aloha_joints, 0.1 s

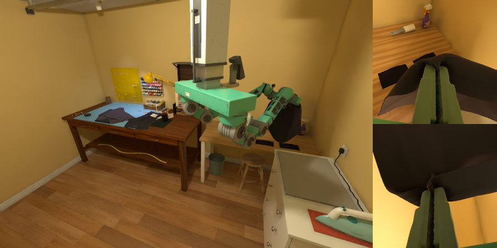R joints -10 48 34 41 148 79 167, 813 -128 506, 84 0 -54, 0 100 0, 3. L joints -17 52 45 19 144 71 -2, 813 48 506, 84 0 -54, 0 -100 0, 3. Torso joints 526. Base. Camera -596 -827 958, 42 80 -42, 88 -48 -3
[-0.297, 0.904, 0.793, 0.326, 2.512, 1.247, -0.041, 0.03, -0.176, 0.841, 0.600, 0.723, 2.584, 1.385, 2.907, 0.03, 0.526, 0.000, 0.000, 0.000]

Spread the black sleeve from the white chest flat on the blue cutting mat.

[-0.298, 0.907, 0.791, 0.325, 2.512, 1.245, -0.040, 0.04, -0.176, 0.843, 0.599, 0.723, 2.584, 1.384, 2.907, 0.05, 0.526, -0.029, 0.046, 0.023]
